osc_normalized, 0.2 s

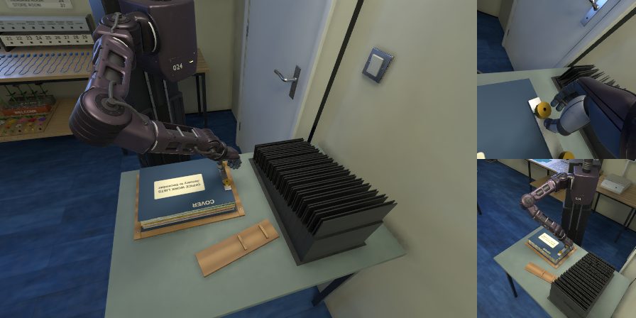R 370 -75 81, 0 0 -100, 14 99 0, 22, tips 13 22 104, 18 57 105, 4 56 105, -10 57 102, -23 58 92. Base. Camera 703 -518 660, -39 61 -70, 81 59 6

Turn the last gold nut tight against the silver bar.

[-0.053, 0.008, 0.002, 0.000, 0.000, 0.000, 0.47, 0.000, 0.000, 0.000, 0.000, 0.000, 0.000, 0.000, 0.000, 0.000, 0.000, 0.000, 0.000, 0.000, 0.000, 0.000, 0.000, 0.000, 0.000]
